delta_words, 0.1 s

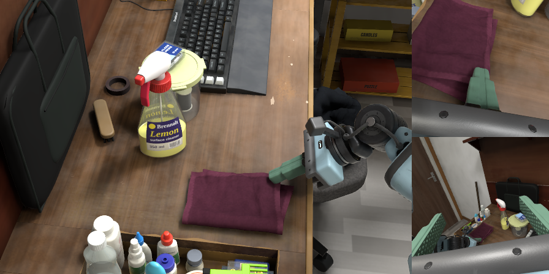R 367 346 1056, -78 7 -62, -62 2 78, 110. L 131 827 711, -77 64 5, 8 2 100, 0. Camera 852, 0 71 70, 100 0 0

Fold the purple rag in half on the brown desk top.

L up 4 open 32
